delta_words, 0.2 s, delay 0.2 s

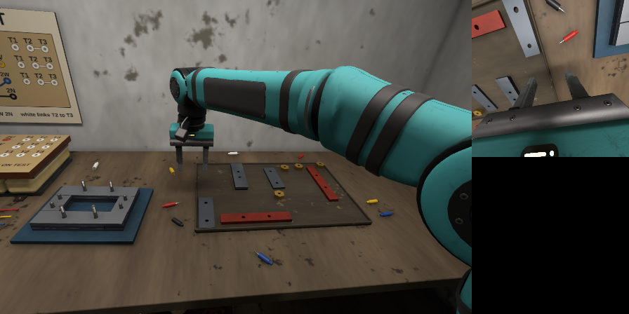R -96 366 593, 0 100 0, -99 0 -10, 56. Camera 465, 3 48 87, 100 -7 0

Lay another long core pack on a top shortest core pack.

R right 100 down 12 away 65 ccw 1
